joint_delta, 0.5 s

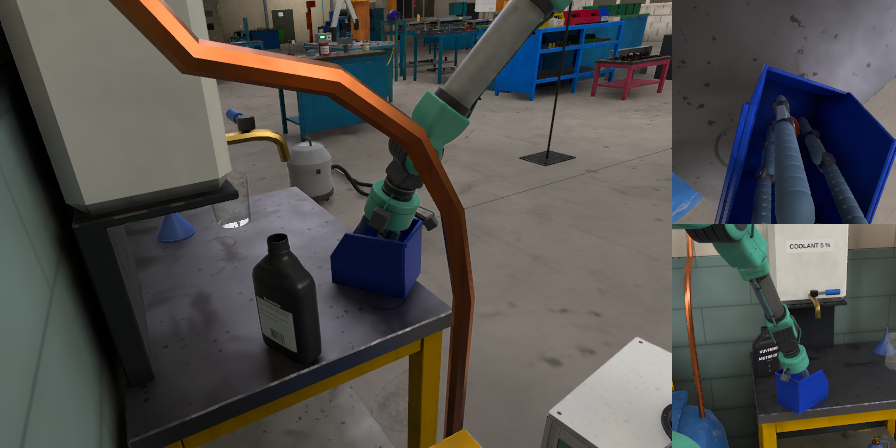R joints -53 16 75 52 -26 20 -14, 545 610 780, 32 18 -93, 95 -4 32, 46. Torso joints 163. Camera -114 1099 1277, 76 -48 -43, -56 -83 -6

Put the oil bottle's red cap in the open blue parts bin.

R500499502500499499501515
